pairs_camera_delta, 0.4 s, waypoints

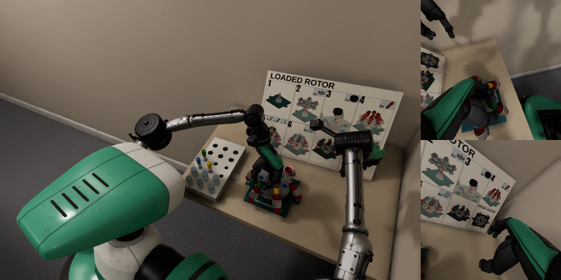R 401 72 766, 13 67 73, 76 -54 36, 59, tips 15 10 124, 24 83 126, 6 84 125, -10 40 66, -21 39 59. L 159 135 852, -31 81 49, -92 -39 7, 18, tips 15 -30 124, 24 -63 125, 6 -64 125, -10 -42 58, -22 -41 53. Base. Camera 806, -12 -67 -73

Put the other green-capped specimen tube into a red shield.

R: position x=+0 y=+0 z=+0 rotation rx=+0.1 ry=+0.2 rz=+0.6 grip=+1 thumb thumb_x=+0 thumb_y=+0 thumb_z=+0 index index_x=+0 index_y=+0 index_z=+0 middle middle_x=+0 middle_y=+0 middle_z=+0 ring ring_x=+0 ring_y=+0 ring_z=+0 little little_x=+0 little_y=+0 little_z=+0 | L: position x=-18 y=-53 z=-7 rotation rx=+3.4 ry=-0.9 rz=-6.3 grip=+1 thumb thumb_x=+0 thumb_y=+0 thumb_z=+0 index index_x=+0 index_y=+0 index_z=+0 middle middle_x=+0 middle_y=+0 middle_z=+0 ring ring_x=+0 ring_y=+1 ring_z=+7 little little_x=+1 little_y=+2 little_z=+5 | base forward=+0 left=+0 turn_left=+0.0
